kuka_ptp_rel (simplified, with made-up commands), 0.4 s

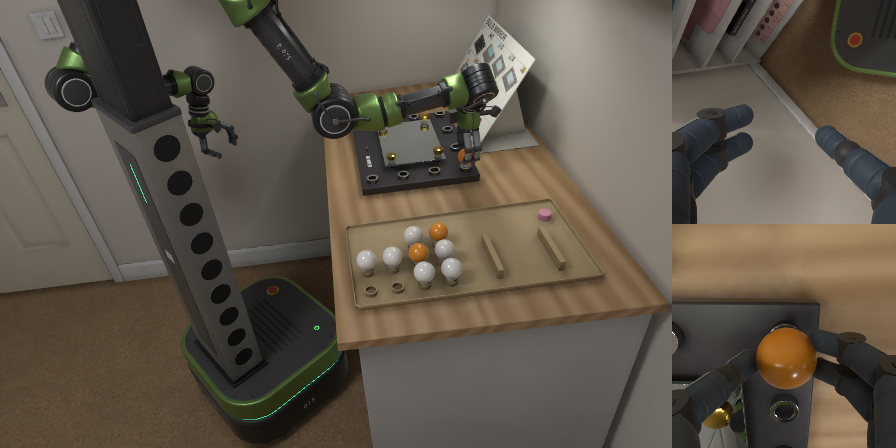R joints 33 19 77 40 -95 94, 541 -438 874, 1 -1 -100, -54 -84 0, 35, tips 0 -26 144, 12 26 146, -12 26 146. L joints -1 -51 131 0 -97 1, 163 220 842, 39 0 -92, -92 0 -39, 46, tips 0 32 145, 12 -31 147, -12 -30 147. Torso joints 693. Base. Camera -439 -1171 1594, 46 65 -61, 75 -65 -12

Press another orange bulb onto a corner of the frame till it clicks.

R: PTP_REL {A1 0.00, A2 0.32, A3 -0.52, A4 0.00, A5 0.11, A6 -0.10}
R: GRIP(20.3)
R: SET_index({index_x 0.0, index_y 1.8, index_z 1.7})
L: PTP_REL {A1 -0.51, A2 0.09, A3 0.06, A4 0.12, A5 -0.18, A6 0.52}
L: GRIP(45.7)
